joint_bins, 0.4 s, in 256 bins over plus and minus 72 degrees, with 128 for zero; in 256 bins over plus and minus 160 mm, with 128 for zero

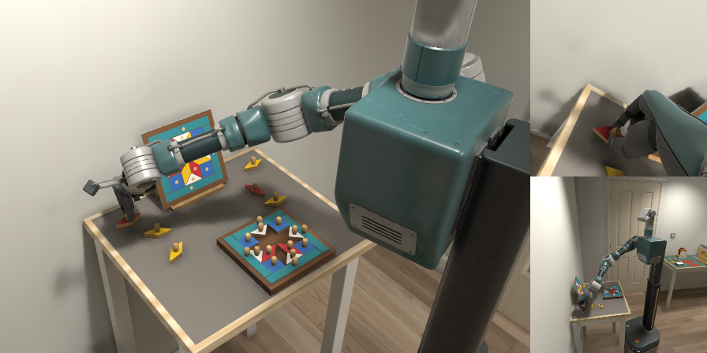R joints 63 0 -88 50 28 -69 88, 667 60 51, 0 0 -100, 93 -38 0, 2, tips 15 33 125, 16 57 126, 6 44 69, -10 40 61, -21 40 56. Torso joints 819. Camera -163 673 923, 46 -65 -61, -80 -60 3

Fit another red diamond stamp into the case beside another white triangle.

131 147 126 166 129 114 134 0 128 128 128 128 128 128 128 128 125 128 129 127 128 128 126 127
